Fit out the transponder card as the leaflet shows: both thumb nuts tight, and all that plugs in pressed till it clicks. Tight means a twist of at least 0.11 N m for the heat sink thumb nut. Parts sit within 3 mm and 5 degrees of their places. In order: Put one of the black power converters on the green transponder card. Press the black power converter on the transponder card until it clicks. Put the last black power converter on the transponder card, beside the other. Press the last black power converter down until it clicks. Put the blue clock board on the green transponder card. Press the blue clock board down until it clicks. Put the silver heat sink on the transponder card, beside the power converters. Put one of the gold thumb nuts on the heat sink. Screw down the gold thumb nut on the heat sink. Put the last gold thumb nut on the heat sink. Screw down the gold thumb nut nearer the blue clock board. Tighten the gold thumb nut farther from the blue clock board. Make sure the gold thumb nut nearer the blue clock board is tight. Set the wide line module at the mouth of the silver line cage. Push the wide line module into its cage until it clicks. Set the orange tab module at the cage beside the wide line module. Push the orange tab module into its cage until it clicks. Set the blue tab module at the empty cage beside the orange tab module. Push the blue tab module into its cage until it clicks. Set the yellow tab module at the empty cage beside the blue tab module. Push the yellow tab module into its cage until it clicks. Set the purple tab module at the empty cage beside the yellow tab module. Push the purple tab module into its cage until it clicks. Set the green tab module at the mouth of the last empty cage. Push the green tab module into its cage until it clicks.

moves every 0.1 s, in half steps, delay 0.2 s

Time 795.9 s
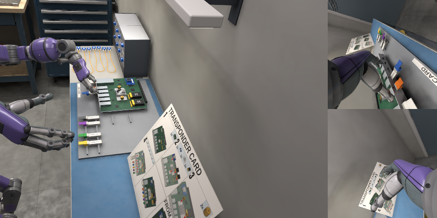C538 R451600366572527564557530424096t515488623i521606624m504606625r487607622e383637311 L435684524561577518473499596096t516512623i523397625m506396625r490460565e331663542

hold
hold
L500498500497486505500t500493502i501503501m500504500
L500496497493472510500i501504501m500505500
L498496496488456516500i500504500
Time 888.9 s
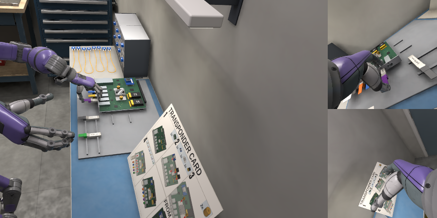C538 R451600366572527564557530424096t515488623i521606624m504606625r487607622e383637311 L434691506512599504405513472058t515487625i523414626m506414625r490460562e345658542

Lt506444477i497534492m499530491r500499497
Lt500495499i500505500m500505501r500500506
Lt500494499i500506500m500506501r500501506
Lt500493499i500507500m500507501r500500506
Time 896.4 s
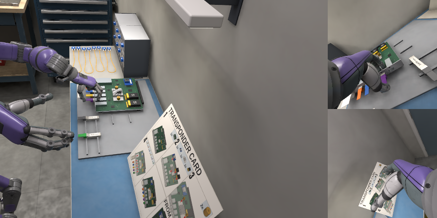C538 R451600366572527564557530424096t515488623i521606624m504606625r487607622e383637311 L435690506511599503404512473051t515487624i524420625m506421625r490460566e345658542

L502482501
L500484500m500500499
L500488500m500501499
L502492501
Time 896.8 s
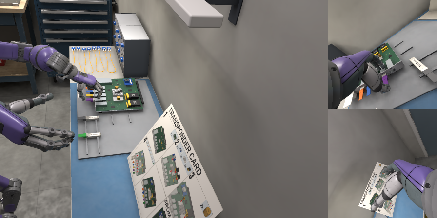C538 R451600366572527564557530424096t515488623i521606624m504606625r487607622e383636311 L435687506511599503404511473054t515488624i524419625m506417626r490460566e346657543

hold
hold
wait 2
L493498503502504497500t500501500i500499500m500499500
L488500504502508494500
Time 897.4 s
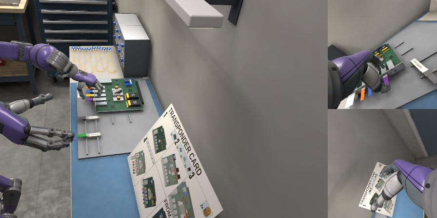C538 R451600366572527564557530424096t515488623i521606624m504606625r487607622e383636311 L435686506511599503404511473054t515488624i524419625m506418625r490460566e346657543

L490512503i500499500
L497524500
L500522500
L500516500
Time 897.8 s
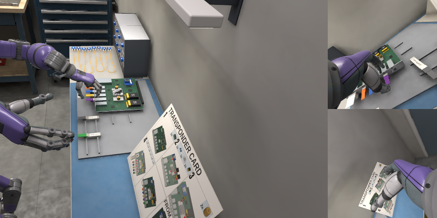C538 R451600366572527564557530424096t515488623i521606624m504606625r487607622e383637311 L433688507514599503404514476056t515488624i524418625m506417625r490460566e342657544

hold
L500502500
hold
hold
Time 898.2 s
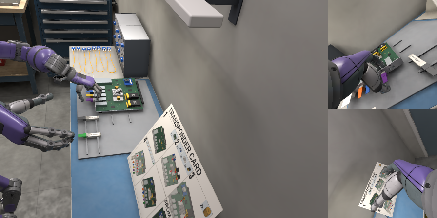C538 R451600366572527564557530424096t515488623i521606624m504606625r487607622e383637311 L433691507514599503404514476056t515488624i524418625m506417625r490460566e342657544

hold
L500502500501500496500t500494500i500506500m500505500
L500502500503500492500t500488500i500511500m500511500
L498502499t500488500i500512500m500512500
Lt500490500i500505500m500511500
Lt500496499m500502499
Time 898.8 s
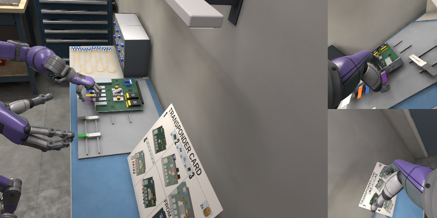C538 R451600366572527564557530424096t515488623i521606624m504606625r487607622e383637311 L433691507517598505404518477042t515481624i524425625m506424625r490460566e341658544

Lt502476493i498513497m499511496r500500498
Lt505455480i497524492m499522491r500500497
Lt508443467i496533487m499530486r500500497
Li497533487m499530486r500500497
Lt509444466i497536486m497532485r500500497
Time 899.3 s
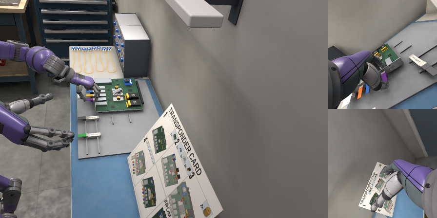C538 R451600366572527564557530424096t515488623i521606624m504606625r487607622e383637311 L433691507517598505404518477036t515477624i523426625m506426625r490460564e341658544

Lr500500497
Lt508445467i494534487r500500497
Lt507449472i497531489m493528488r500499497
Lt506454478i498527491m493525490r500499497
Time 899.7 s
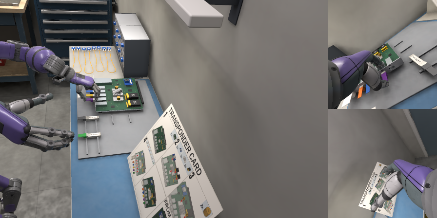C538 R451600366572527564557530424096t515488623i521606624m504606625r487607622e383637311 L433690507517598504404517476035t515477624i524427625m512426624r490460560e341658544

Lt505459482i498524493m494523491
L502504501t505462484i497523493m497522492r500499498
L503504502t505463486i497523494m498521493
L508504503t505463486i498522494m499520493r500499499
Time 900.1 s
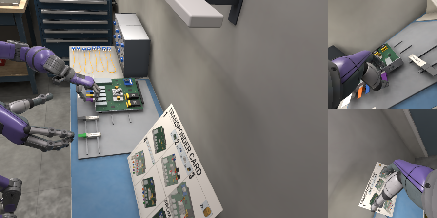C538 R451600366572527564557530424096t515488623i521606624m504606625r487607622e383637311 L433690507517598504404517476036t515477624i524427625m507426625r490459557e341658544

L512504504t506459483i497524493m499522492r500499500
L514504505t506457482i498522493m499520492
L518504506t507452479i497522493m498520492
L521504508m498519492
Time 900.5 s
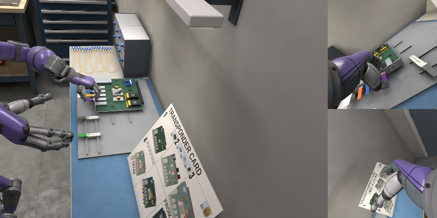C538 R451599366572526564557530424096t515488623i521606624m504606625r487607622e383637311 L434690507517598504404517477036t515481624i524430625m507429625r490457556e342658543

L526504509t506448477i497522492m499519491e511498498
L529504511t506448478i498521493m500518492
L531504512t506448479i499518494m500515493
L529504511t506450481i499516495m500514494
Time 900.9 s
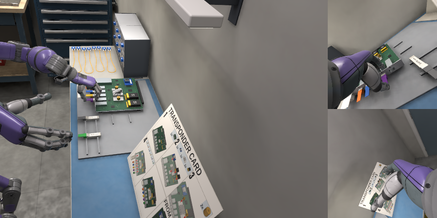C538 R450599366572526564557530424096t515488623i521606624m504606625r487607622e383637311 L436690507516599504404516477036t514485625i522434624m506434623r490457556e344657543

L525504510t505451483i499514496m499512495
L523504509501500496500t505453484i499513496m499510495
Lt504455486i499512497m499509496
Lt504456487i499510497
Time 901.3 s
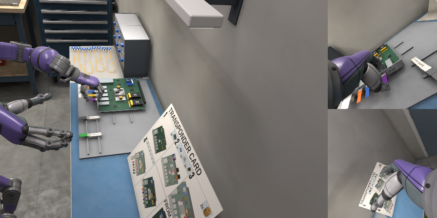C538 R450599366572526564557530424096t515488623i521606624m504606625r487607622e383637311 L439690508516599504404516477037t514487625i523436624m506436623r490457556e346658542

Lt504457488i499509497m500507497
hold
Lt504458488
Lt502467493i499506498m500505498
Lt501488499i500502499m500502499
Lt500501500i500499500m500499500
Li500498501
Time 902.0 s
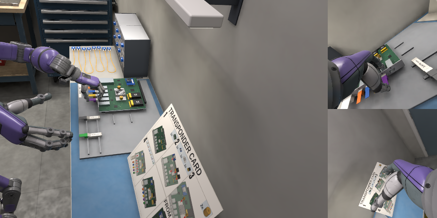C538 R450599366572526564557530424096t515488623i521606624m504606625r487607622e383637311 L439690508516599504404517477038t515489625i523437624m506436623r490457556e346658542

Lt500498500i500495502m500496501
Lt500497499i500494501m500496500
Lt500497500i501490501m500493501r500501502
Lt500494500i501485501m500490501r500501505
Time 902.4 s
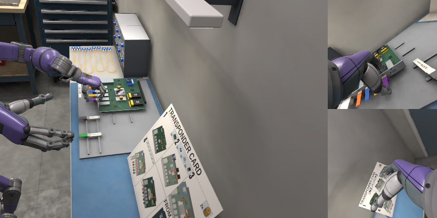C538 R451600366572526564557530424096t515488623i521606624m504606625r487607622e383637311 L441690508518598504404518477046t515496624i522437624m506434623r490457556e346658542

Lt500490500i501484501r500501505
L503496502t500486500i501487501m500494501r500501506
L503490502t500484500i500498501m500496502r500501505
L505478503t500483500i500503500m500497501r500501504
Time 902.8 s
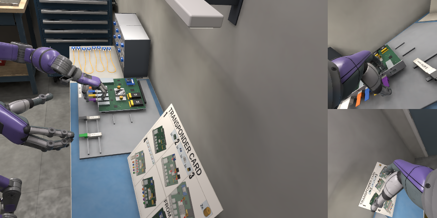C538 R451600366572527564557530424096t515488623i521606624m504606625r487607622e383637311 L441691509517598504404518477058t515495624i524420625m506425624r490458561e346658542

L506468502t500482499i500505500m500499500
L506466502t500480499
L504478501t500490499
L500488500t500503500
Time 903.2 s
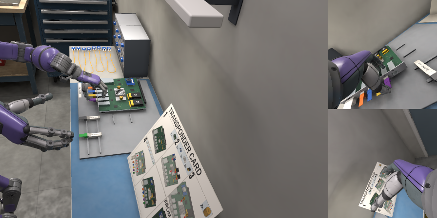C538 R451599366572526564557530424096t515488623i521606624m504606625r487607622e383637311 L441686509518598504404518477046t515482624i524421625m506421625r490459565e347657543

Lt500508501
hold
hold
hold
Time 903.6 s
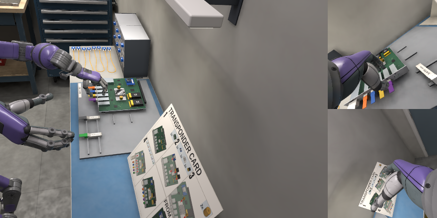C538 R451600366572527564557530424096t515488623i521606624m504606625r487607622e383637311 L441684509518598504404518477045t515482624i524422625m506422625r490459565e347656543

Lt500504501i499496501m500505499
Lt500512501i497487501m499517489
Lt500521500i494478500m499530471
Lt500523498i493478498m500528456
Lt500517497i494486497m501516463
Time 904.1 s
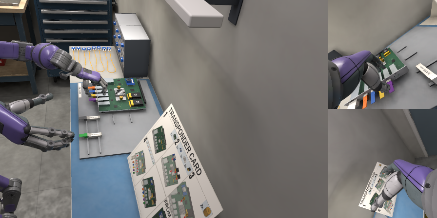C538 R451600366572527564557530424096t515488623i521606624m504606625r487607622e383637311 L441684509518598504404518477053t515492625i522413627m506434618r490459565e347656543

Li497495498m501505483
Lt500503499m500501494
Lm500500497
hold
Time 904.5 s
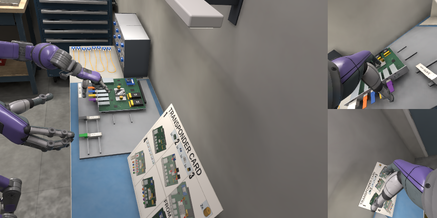C538 R451600366572527564557530424096t515488623i521606624m504606625r487607622e383637311 L441684509518598504404518477071t515512623i515395624m506457578r490459565e347656543

hold
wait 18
L503488490505510503500t500495501i500505501
L505476476511524505500t500488502i500512502
L506476450518540506500t500483501i500516501
